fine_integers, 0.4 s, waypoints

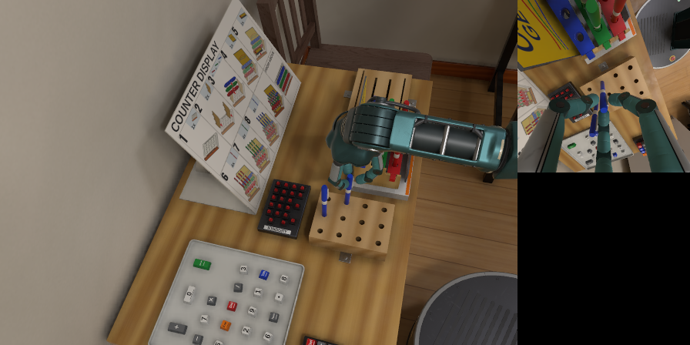R 490 95 146, 0 0 -100, -76 65 0, 18, tips 0 -17 152, 15 9 152, -15 9 152. Base. Camera 261 578 936, 40 -41 -82, -81 -58 -11
49024,9537,14576,-13069,28547,-23,1832,0,-1728,15230,1505,869,15245,-1535,886,15236,0,0,0

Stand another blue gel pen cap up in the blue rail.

48810,9651,14633,-13070,28547,-28,314,0,-783,14900,462,229,14764,-509,256,14765,0,0,0
